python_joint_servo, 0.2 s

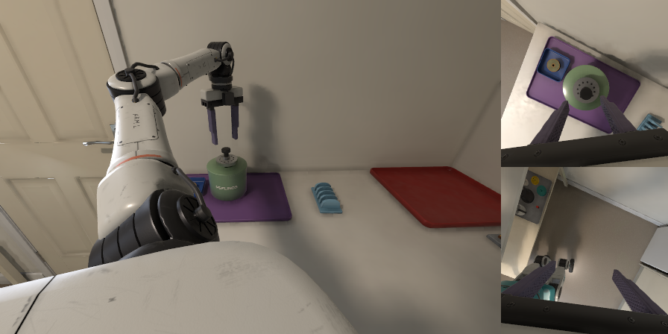R joints -11 136 37 90 -44 105 -153, 373 -333 401, 0 0 -100, 0 -100 0, 128. L joints 36 111 -34 56 -79 102 -114, 201 755 242, 0 0 -100, 94 35 0, 70. Torso joints 360. Base. Head 73 30. Camera 96 87 514, 25 83 -50, 96 -28 0
right.servo_j([-0.197, 2.366, 0.653, 1.569, -0.759, 1.836, -2.677])
right.gripper.move(0.128)
left.servo_j([0.631, 1.929, -0.595, 0.986, -1.370, 1.781, -1.989])
left.gripper.move(0.070)
torso.move(0.360)
base.move(0.000, 0.000, 0.000)
head.move(1.282, 0.527)

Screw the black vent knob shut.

right.servo_j([-0.199, 2.368, 0.654, 1.567, -0.758, 1.837, -2.677])
left.servo_j([0.652, 2.027, -0.649, 1.108, -1.274, 1.776, -1.928])
